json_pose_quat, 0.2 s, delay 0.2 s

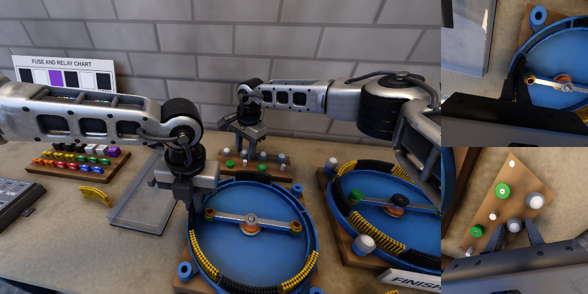R 575 -192 40, 0 0 -100, 88 48 0, 43. L 373 -9 88, 0 -1 -100, -36 -93 0, 8. Base. Camera 125 -18 445, 76 -16 -63, -20 -98 0
{"right": {"position": [0.575, -0.192, 0.040], "rotation": [0.001, 0.509, 0.861, -0.001], "gripper": 0.043}, "left": {"position": [0.373, -0.009, 0.088], "rotation": [0.003, 0.983, -0.183, 0.001], "gripper": 0.008}, "base": [0.000, 0.000, 0.000]}

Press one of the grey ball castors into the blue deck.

{"right": {"position": [0.574, -0.192, 0.037], "rotation": [0.001, 0.511, 0.860, 0.002]}, "left": {"position": [0.373, -0.008, 0.083], "gripper": 0.000}}
